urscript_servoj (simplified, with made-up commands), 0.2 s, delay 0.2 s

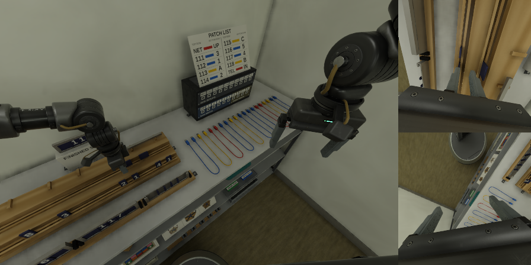R joints 142 43 -112 141 -70 35 -155, 349 -262 406, 0 0 -100, 30 95 0, 110. L joints 91 39 -111 105 -70 -4 90, 491 290 124, -1 0 -100, 90 44 -1, 22. Torso joints 892. Camera 130 -4 708, 68 -4 -73, -6 -100 0
right: servoj([2.4803, 0.7444, -1.9497, 2.4624, -1.2150, 0.6094, -2.7080])
right: rq_move(0)
left: servoj([1.5916, 0.6875, -1.9441, 1.8263, -1.2184, -0.0632, 1.5786])
left: rq_move(203)
set_torso([0.892])

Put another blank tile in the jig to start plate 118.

right: servoj([2.4802, 0.7424, -1.9486, 2.4635, -1.2136, 0.6099, -2.7045])
left: servoj([1.5711, 0.6470, -1.9607, 1.5733, -1.1765, -0.0007, 1.4628])
